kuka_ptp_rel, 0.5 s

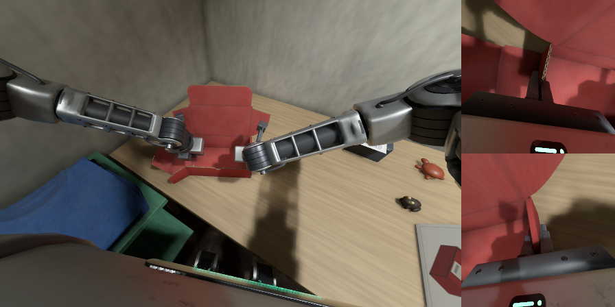R joints 89 9 -124 102 -145 65 -68, 470 6 30, 64 8 -76, 12 -99 0, 10. L joints 91 48 -124 115 -132 57 -89, 440 214 18, 39 4 -92, 11 -99 0, 2. Torso joints 410. Base. Head 10 52. Camera 110 12 476, 61 11 -78, 18 -98 0

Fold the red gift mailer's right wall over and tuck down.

R: PTP_REL {A1 -0.25, A2 -0.13, A3 -0.11, A4 -0.39, A5 -0.15, A6 -0.17, A7 0.02}
R: GRIP(8.6)
L: GRIP(3.0)
